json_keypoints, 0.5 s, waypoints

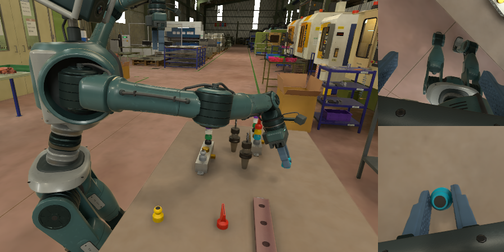R 649 -267 78, 30 -30 -91, -69 -72 1, 27. L 314 160 416, 0 0 -100, 0 -100 0, 110. Base. Camera 108 -860 457, 30 89 -34, 95 -31 2
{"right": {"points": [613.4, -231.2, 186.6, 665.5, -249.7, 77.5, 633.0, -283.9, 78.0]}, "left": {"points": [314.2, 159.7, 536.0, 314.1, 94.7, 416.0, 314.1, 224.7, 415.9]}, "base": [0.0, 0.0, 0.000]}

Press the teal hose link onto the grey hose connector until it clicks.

{"right": {"points": [465.5, -172.1, 229.5, 507.4, -199.6, 120.0, 493.5, -214.1, 120.2]}, "left": {"points": [313.9, 159.4, 536.1, 313.9, 94.4, 416.1, 314.0, 224.4, 416.1]}}
